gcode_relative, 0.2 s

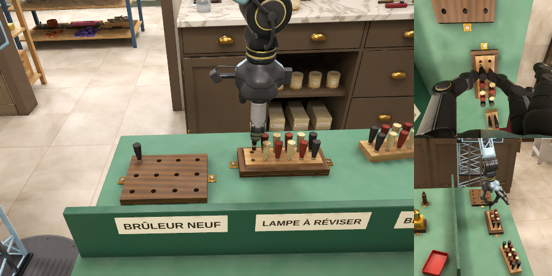R 806 67 131, 0 8 -100, 3 100 8, 15, tips 0 -21 176, 30 110 167, 0 18 178, -30 111 167. Base. Camera 746 -587 574, -7 81 -59, 100 6 -4

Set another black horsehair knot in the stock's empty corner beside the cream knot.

G91 G1 X0.3 Y-0.8 Z-2.6 A0.0 B0.0 C0.0 S0.6
